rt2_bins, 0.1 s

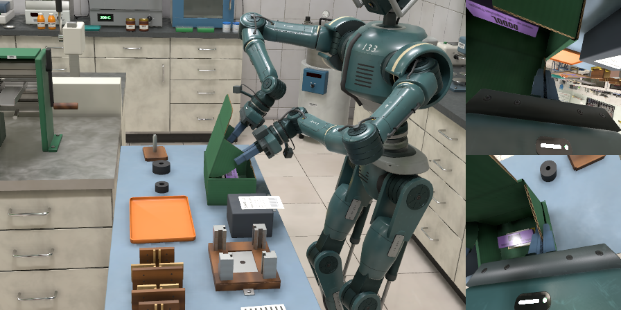R 467 -124 986, 58 -14 -80, -25 -97 -2, 2. L 504 56 989, 83 -10 -55, 10 99 -2, 2. Base. Camera 1056 1581 1656, -31 -88 -37, -95 31 4

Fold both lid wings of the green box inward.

0 125 128 123 124 115 131 255 126 130 123 127 115 125 254 128 128 128
